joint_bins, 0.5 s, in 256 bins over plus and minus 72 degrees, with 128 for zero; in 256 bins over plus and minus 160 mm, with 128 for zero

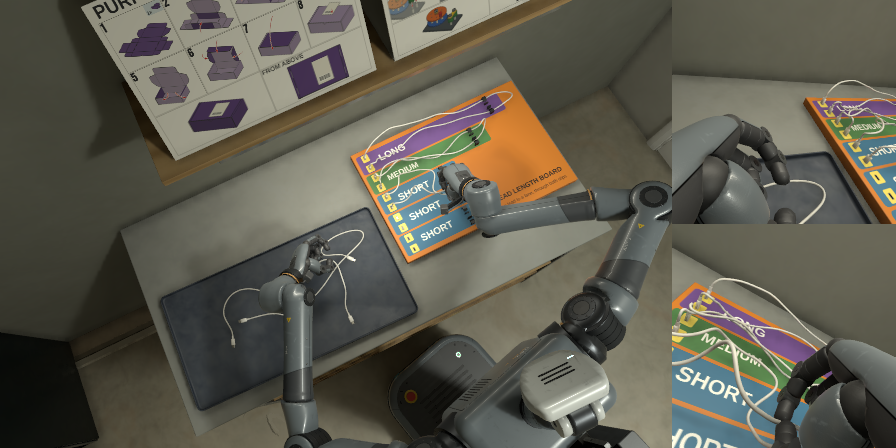R joints 42 88 -61 130 38 -66 96, 539 -288 110, 3 7 -100, 90 -44 0, 0, tips 18 38 107, 24 50 109, 6 45 63, -14 43 56. L joints 37 49 -35 97 90 -55 34, 599 78 114, -36 -68 -64, -93 32 18, 9, tips 17 -28 107, 26 -65 109, 6 -44 75, -13 -40 67. Torso joints 649. Base. Camera 286 218 1508, 25 -14 -96, -63 -77 -5

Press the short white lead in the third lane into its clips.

124 143 128 137 135 162 85 0 128 128 128 128 128 128 128 128 128 128 128 128 128 128 128 128 128 128 128 25 128 128 128 128 128 128 128 128 128 128 128 128 128 128 128 128
